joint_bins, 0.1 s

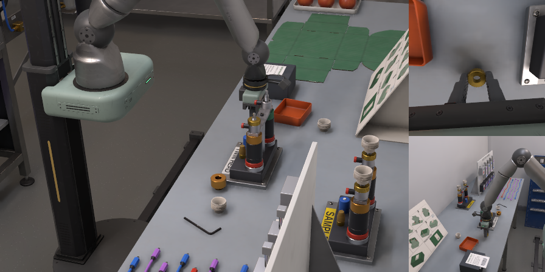R joints -3 41 2 114 -2 26 6, 505 38 30, 0 0 -100, 0 -100 0, 29. Torso joints 528. Base. Camera 940 -1644 999, -29 82 -50, 95 31 -4

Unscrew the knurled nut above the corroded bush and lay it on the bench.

128 130 128 128 128 126 128 1 128 128 128 128
